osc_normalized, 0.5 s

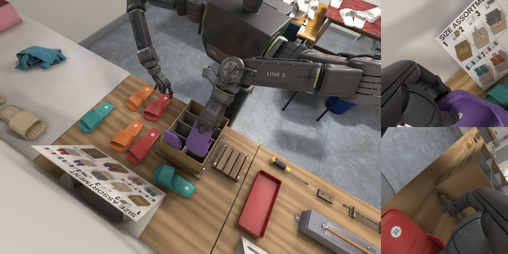R 288 -205 889, 17 3 -98, -19 98 0, 80, tips 13 -8 104, 20 83 106, 5 87 105, -9 34 56, -18 33 50. L 450 143 1148, 0 0 -100, -98 -18 0, 7, tips 13 -27 105, 20 -47 105, 6 -47 105, -9 -36 47, -18 -35 43. Base. Camera 759 282 1690, -44 -26 -86, -65 75 11

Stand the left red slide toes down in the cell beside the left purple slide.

[-0.001, 0.000, -0.263, 0.000, 0.000, 0.000, -1.00, 0.000, 0.000, 0.000, 0.000, 0.000, 0.000, 0.000, 0.000, 0.000, 0.000, 0.000, 0.000, 0.000, 0.000, 0.000, 0.054, -0.001, -0.266, -0.002, 0.078, -0.061, 1.00, 0.000, 0.000, 0.000, 0.000, 0.000, 0.000, 0.000, 0.000, 0.000, 0.000, 0.000, 0.000, 0.000, 0.000, 0.000, 0.000, 0.000, 0.000]
